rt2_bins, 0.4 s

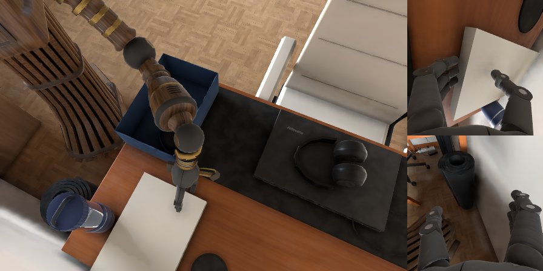R 256 -278 -3, 71 32 -63, 47 -88 9, 126, tips 0 -75 145, 23 74 147, 0 74 147, -23 74 147. L 668 379 42, 42 -32 -85, 72 -45 52, 62, tips 0 40 145, 23 -39 146, 0 -39 146, -23 -41 147. Camera 827 432 891, -36 8 -93, 34 94 -5

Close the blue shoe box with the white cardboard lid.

0 128 128 128 128 128 128 0 128 128 128 128 128 128 128 128 128 128 128 128 128 133 136 92 129 135 129 128 128 128 128 128 128 128 128 128 128 129 128
